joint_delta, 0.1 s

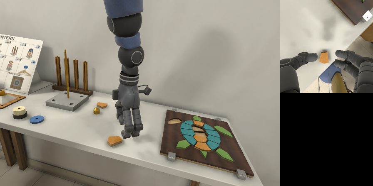R joints -7 136 -45 121 -26 17 -83, 386 -741 60, 0 -1 -100, -95 -31 0, 47, tips 0 -36 159, 15 34 160, -15 33 160. Torso joints 639. Base. Camera -91 -711 409, 91 -13 -39, -9 -99 11

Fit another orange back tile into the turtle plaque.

R512488514535482472431500t500500500i500500501m500501501 B500500500
